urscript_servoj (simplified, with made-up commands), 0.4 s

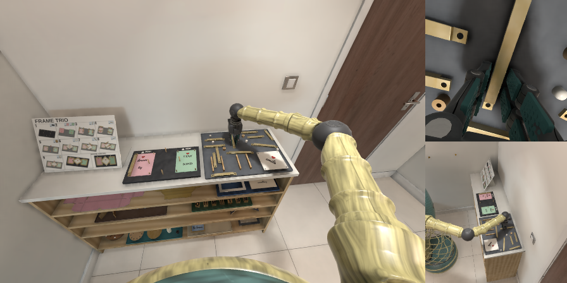R joints 85 35 80 67 91 77 -144, 928 -273 26, 0 0 -100, -7 -100 0, 25. Torso joints 718. Base. Head -9 40. Camera 134 -13 725, 75 -11 -65, -15 -99 0
servoj([1.4776, 0.6137, 1.4037, 1.1727, 1.5883, 1.3365, -2.5106])
rq_move(197)
set_torso([0.718])
set_base([0.000, 0.000, 0.0000])
set_head([-0.1486, 0.7046])

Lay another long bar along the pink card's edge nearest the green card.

servoj([1.4787, 0.6132, 1.4039, 1.1724, 1.5896, 1.3378, -2.5106])
rq_move(255)
set_base([0.000, 0.000, 0.0002])
set_head([-0.1473, 0.7044])
